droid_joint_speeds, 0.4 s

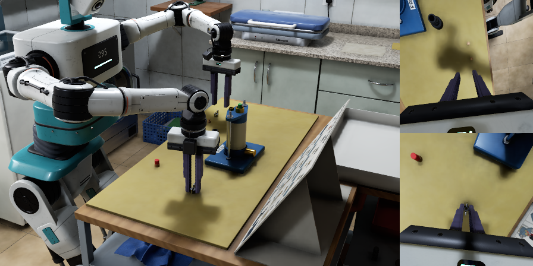R joints 97 34 -103 88 -84 81 -43, 510 -174 27, 0 0 -100, 99 11 0, 16. L joints 109 66 -107 109 -82 88 122, 423 330 80, 0 0 -100, -99 17 0, 39. Torso joints 321. Base. Camera 912 -1218 713, -31 85 -42, 94 35 1

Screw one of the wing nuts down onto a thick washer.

[0.20, -0.19, 0.11, -0.17, 0.19, 0.22, -0.90, 1.00, 0.00, 0.00, 0.00, 0.00, 0.00, 0.00, 0.00, 0.70, 0.000, 0.000, 0.000, 0.000]
